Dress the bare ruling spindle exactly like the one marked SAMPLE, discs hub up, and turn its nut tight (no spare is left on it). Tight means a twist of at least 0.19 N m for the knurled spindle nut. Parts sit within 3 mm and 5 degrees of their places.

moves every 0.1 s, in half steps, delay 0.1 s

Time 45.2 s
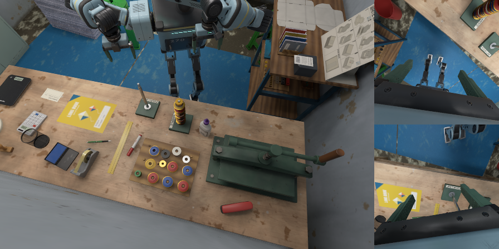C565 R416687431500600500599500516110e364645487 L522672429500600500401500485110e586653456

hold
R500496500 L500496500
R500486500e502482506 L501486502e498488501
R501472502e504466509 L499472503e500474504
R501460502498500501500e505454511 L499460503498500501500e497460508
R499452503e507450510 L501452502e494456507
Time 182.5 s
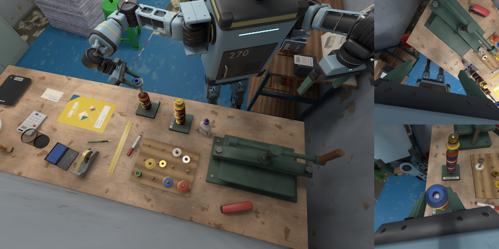C565 R441688393571571499498500400047e432648466 L604631340500600500402500480110e658611384

R500512500
R503520501
R503526501
R500528500
R500528500
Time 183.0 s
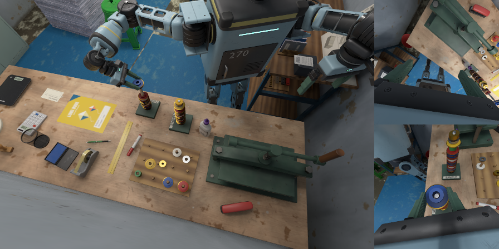C565 R441692393571571499498500400047e432648466 L604631340500600500402500480110e658611384

R500526500
R500526500
R500530500
R500546500
R500560500
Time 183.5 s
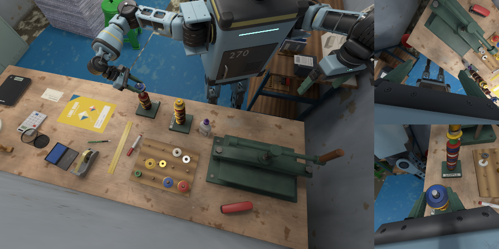C565 R441699393571571499498500400047e431650465 L604631340500600500402500480110e658611384

R500558500e499520492
R500548500501500502515
R500528500
hold
hold
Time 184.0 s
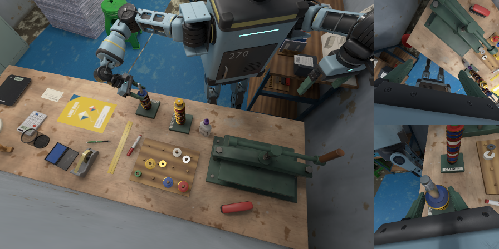C565 R441712393571571499498500400062e431653463 L604631340500600500402500480110e658611384

hold
hold
R489488500
R476476499500500500479
R455482489500502500500
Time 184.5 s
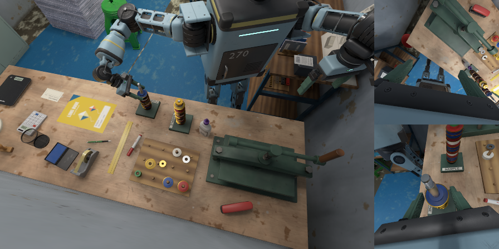C565 R440710393570571499498500400062e431653463 L604631340500600500402500480110e658611384

R443494475
R456498440499506498500
R478496408499510498500e479510429
R497496392500512500500e481508424
R509498389501512502500e483502423
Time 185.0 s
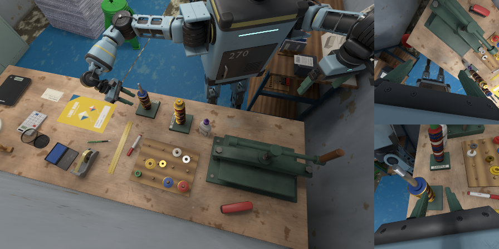C565 R430708378571570495493500400041e426653451 L603631340500600500402500480110e658611384

R523504393501512502500e488498425
R535510397500514500500e493496430
R549522404500514500500e495498438
R559520407498514501500e498496445
R563524414498512501500
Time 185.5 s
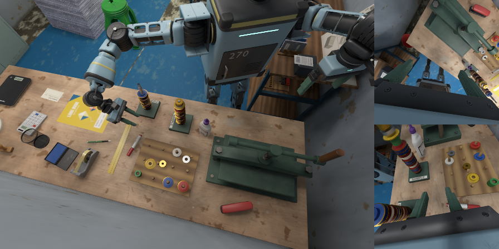C565 R439711350570571487481500402041e424653431 L604630340500600500402500480110e658611384

R567530417500512500500
R568526414500512500500
R567528417500512500500
R565530419500514500500
R565530419500514500500
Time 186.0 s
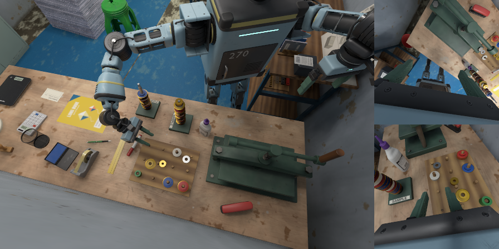C565 R459719325568571479470501405041e426650408 L604631340500600500402500480110e658611384

R565528417498512501500
R566528415498512501500
R567528417500512500500
R567528417500512500500
R565528417498514501500
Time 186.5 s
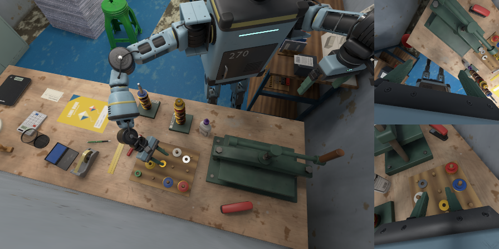C565 R475726305565571473461501408041e433650391 L604631340500600500402500480110e658611384

R565528417498514501500
R565528417500512500500
R563526418500512500500e566518427
R553524432500510500500
R539516451498508501500
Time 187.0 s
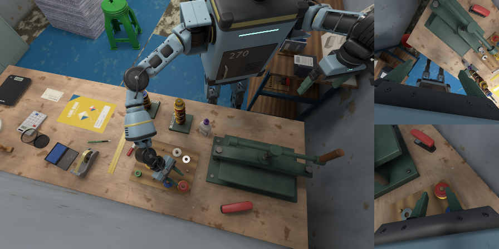C565 R492733283562570465451501413041e448655371 L604631340500600500402500480110e658611384

R519510476
R505502492
hold
hold
hold
hold
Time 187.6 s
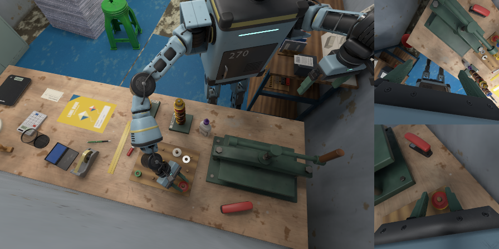C565 R496735279561570463448500414041e454657366 L604631340500600500402500480110e658611384

R498502501
R498504501
R498506501
hold
R500500500
hold
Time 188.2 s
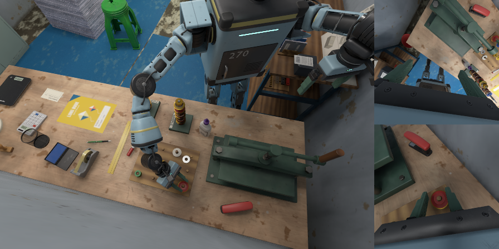C565 R496736279561570463448500414041e454658366 L604631340500600500402500480110e658611384

R500500500
R502516499
R503534497501500502500
R503542497
R501538497
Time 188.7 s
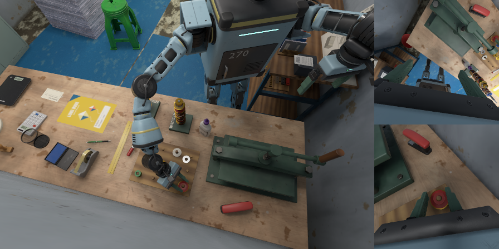C565 R496739279561571464448500414041e456660365 L604631340500600500402500480110e658611384

R498524501
hold
R500500500
R500500500500500500480
hold
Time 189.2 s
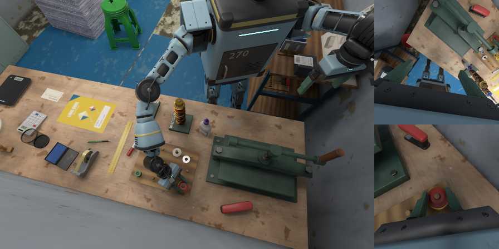C565 R496744278561571464448500414040e458664364 L604631341500600500402500480110e658611384

hold
hold
R502498499
R502478499500500500492
R501450502
R498422507
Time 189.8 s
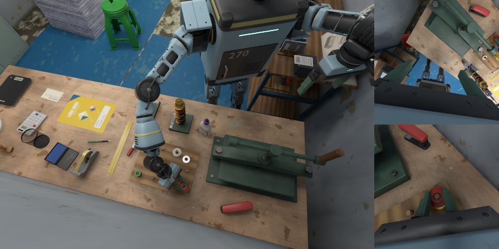C565 R496743278560571464448500414029e457663364 L604631340500600500402500480110e658611384

R493412520500498500500
R479422546500492500500e447442542
R466442573502486499500e439454560
R460456586501486497500e436472574
R458460591501486497500e438488584
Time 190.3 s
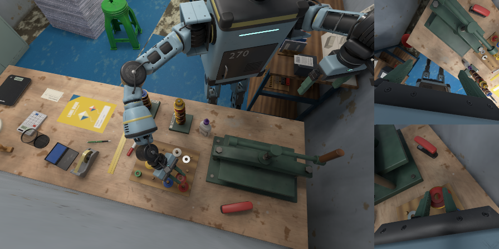C565 R492723288562571466453499412029e444648374 L604631340500600500402500480110e658611384

R458458591500484500500e443494591
R458460591500484500500
R459460593502484499500
R458458591502484499500
R458458591502484499500
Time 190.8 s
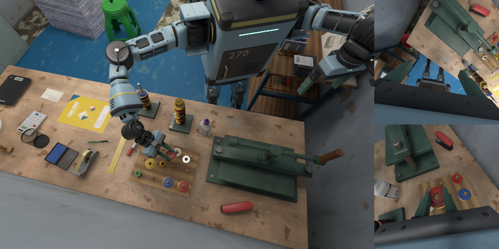C565 R481712312566571474464499407029e430647398 L604631340500600500402500480110e658611384

R458458591502484499500
R458458591500484500500
R456460592500484500500e489526583
R456460592502484499500e495530583
R458458591502484499500
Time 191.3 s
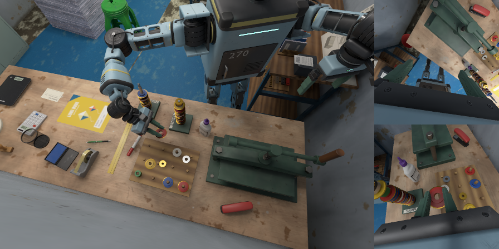C565 R469701336569571483477499403029e424652422 L604631340500600500402500480110e658611384

R456460592502484499500
R456458592500484500500
R457460594500484500500e509514567
R455464594502484499500e511514562
R453472595502486499500e514516559
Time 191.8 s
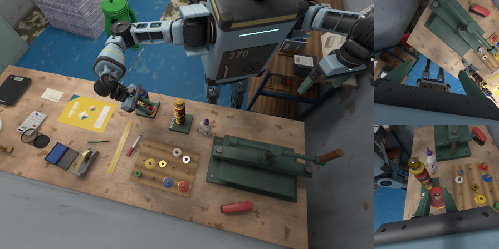C565 R458690360570571493490499400029e425658441 L604631340500600500402500480110e658611384

R453480595502490499500e516500564
R453488595500494500500e517470573
R453496595e520448576
R461500581e519446561
R471504558e516458541
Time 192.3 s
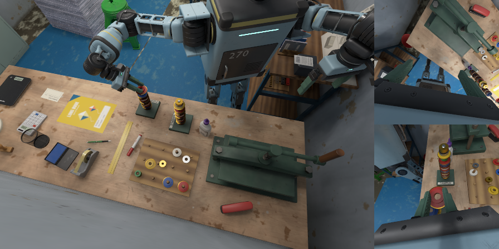C565 R445685385571571498498499400029e430654460 L604631340500600500402500480110e658611384

R484502530e508476521
hold
R498500501
hold
hold
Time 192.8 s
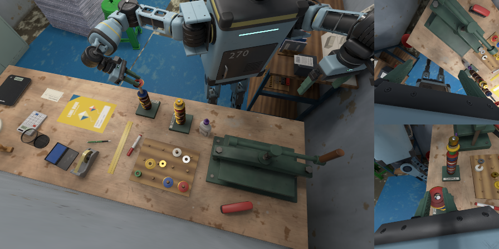C565 R441686393571571498498500400029e432648466 L604631340500600500402500480110e658611384

hold
R499498498
R501494497
R501494497
hold
hold
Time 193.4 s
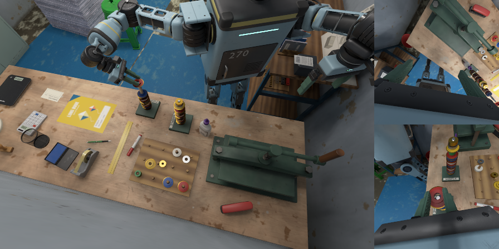C565 R441685393571571498498500400029e432648466 L604631340500600500402500480110e658611384

R500512500
R498524501
R498528501
R500528500
R500530500
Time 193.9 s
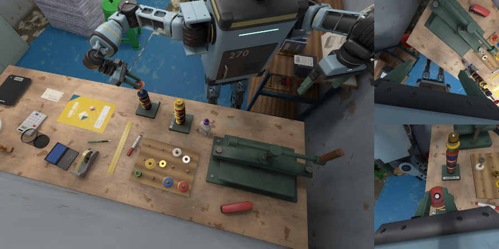C565 R441690393571571498498500400029e432649466 L604631340500600500402500480110e658611384

R500530500
R500538500
R500548500
R500552500
R500548500501500502514
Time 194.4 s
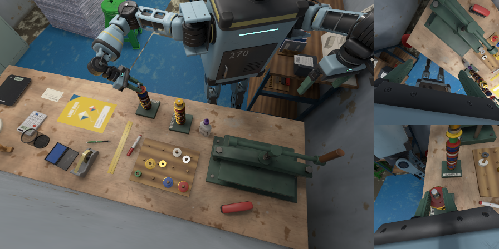C565 R441701393571571499498500400029e432651465 L604631340500600500402500480110e658611384

R500530500
hold
hold
hold
hold
R489486500e499504498
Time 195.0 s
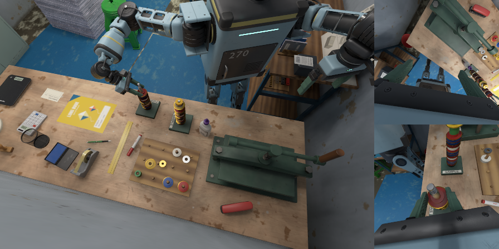C565 R441706393570571499498500400043e431652465 L604631340500600500402500480110e658611384

R478476498500500500503
R458488490
R445506478500504500496
R460520445499514498500
R486528413500522500500
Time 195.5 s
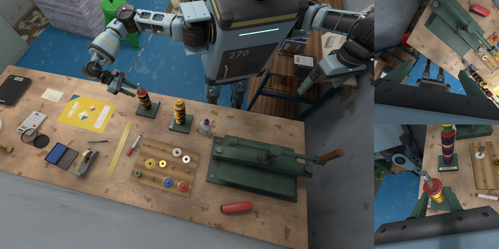C565 R431704389570571497495500400042e429652460 L604631340500600500402500480110e658611384

R503532396500526500500e484516442
R511534393500528500500e486516441
R510534391500528500500e487510439
R510532391500528500500e488504436
R508532392501528502500e492502435
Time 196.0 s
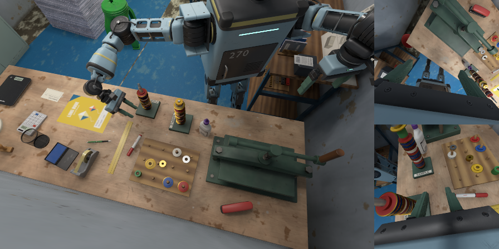C565 R433713362568570480472500404042e425655444 L604631341500600500402500480110e658611384

R510534391499528503500
R510534391498528501500
R508532392498528501500
R506532393500528500500
R506532393500528500500
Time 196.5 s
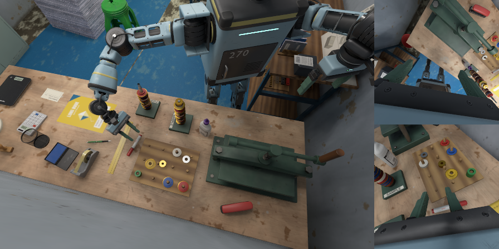C565 R435721333561571464449500414042e424653423 L604631340500600500402500480110e658611384

R506532393499528503500
R508532392499528503500e527494408
R508534392498528501500e532510411
R508536398500528500500e536524420
R505524412498524501500e534522433
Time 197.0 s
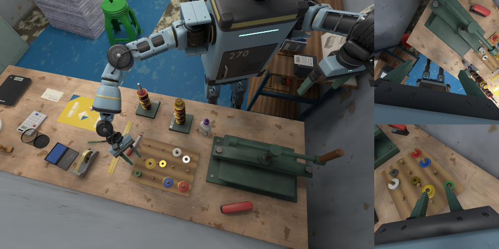C565 R437731305550571451430500429042e430651397 L604631340500600500402500480110e658612383

R504520438500518500500
R502512467
R502504489
hold
hold
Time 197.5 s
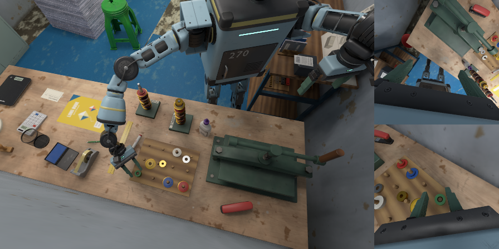C565 R438734293545571446423501437042e436655386 L604631340500600500402500480110e658611384

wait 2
R500502500
R499504503
hold
R500502500
hold
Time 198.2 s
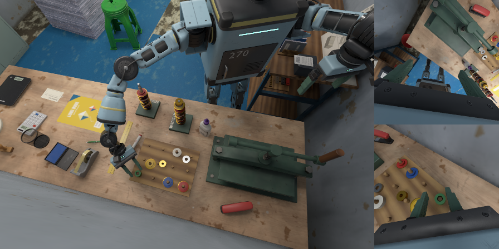C565 R438735294545571445423500437042e436656386 L604631340500600500402500480110e658611384

hold
R498522501
R497546499
R499556498500502500500
R499548496
R497528499
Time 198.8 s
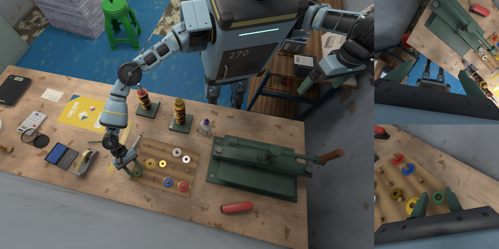C565 R438742293545571445422501437042e439661383 L604631340500600500402500480110e658611384

hold
R500500500
R500500500500500500480
hold
hold
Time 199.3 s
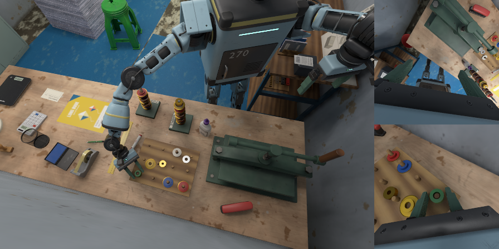C565 R438746293545571445422501437037e441664382 L604631341500600500402500480110e658611384

hold
R500496500
R500476500
R500450500
R501422504
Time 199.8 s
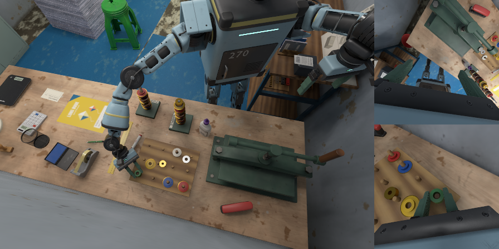C565 R438744293545571445422500437031e439662382 L604631340500600500402500480110e658611384

R501408515500498500500
R502412540500488500500
R505428569500476500500
R505440586502470499500
R506444594501468497500
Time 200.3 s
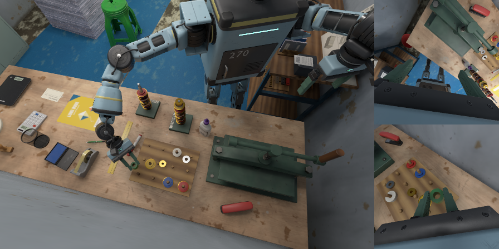C565 R438722301548571448428499431031e430650397 L604631340500600500402500480110e658611384

R507446596501468497500
R506446594500468500500e483510577 Le499500498
R506446594500466500500
R507446596501466497500
R505446597502468499500
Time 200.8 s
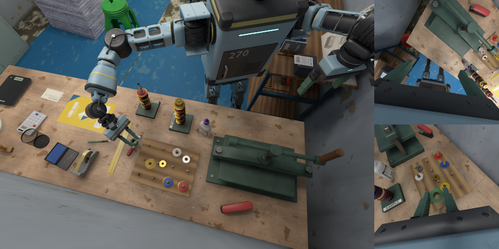C565 R439707326561571464450499413031e424651419 L604631340500600500402500480110e658611384

R503446597502468499500
R503446597502466499500e502510555
R503446597499466498500
R503448597499466498500
R504452599502468499500
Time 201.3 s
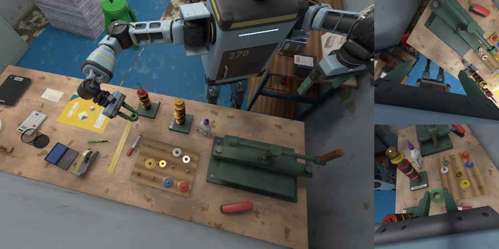C565 R440692354569571485479499402031e424653439 L604631340500600500402500480110e658611384

R503462604502472499500e509506557
R502472606501478497500e513498568
R502484606501486497500e520472580
R501494603502494499500e527458586
R502498583e526462574
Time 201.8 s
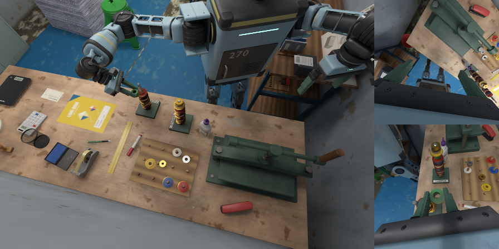C565 R440685379570571498497500400031e427652454 L604631340500600500402500480110e658611384

R501500559e520468552
R500502532e512478525
hold
R500500500
R500498500
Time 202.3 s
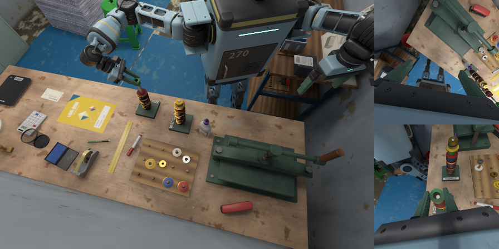C565 R440685393571571499498500400031e432645465 L604631340500600500402500480110e658611384

hold
hold
R500498500
R499496498
hold
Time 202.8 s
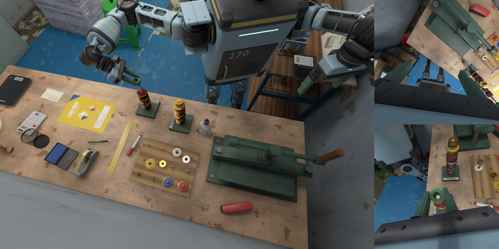C565 R440685393571571499498500400031e432645466 L604631340500600500402500480110e658611384

hold
R503510501
R505522502
R503528501
R500528500
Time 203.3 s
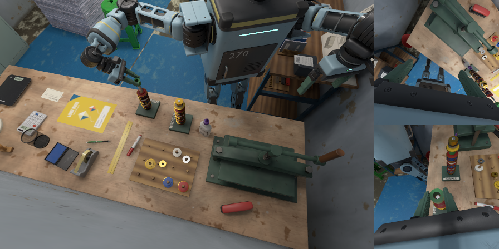C565 R441686393571571499498500400031e432645466 L604631340500600500402500480110e658611384

R500528500
R500528500
R500528500
R500528500
R500528500
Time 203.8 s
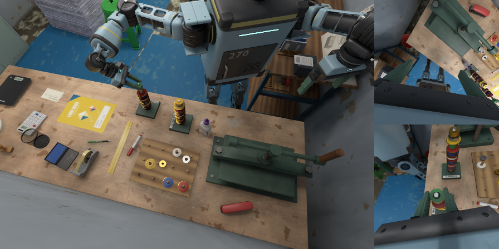C565 R441695393571571499498500400031e432647465 L604631340500600500402500480110e658611384

R500528500
R500526500
R500524500500500500514
R500514500500500500512
hold
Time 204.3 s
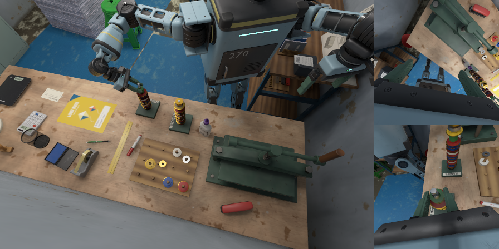C565 R441701393571571499498500400039e431648465 L604631340500600500402500480110e658611384

hold
hold
hold
R487488501
R474478499500500500503
R458490490
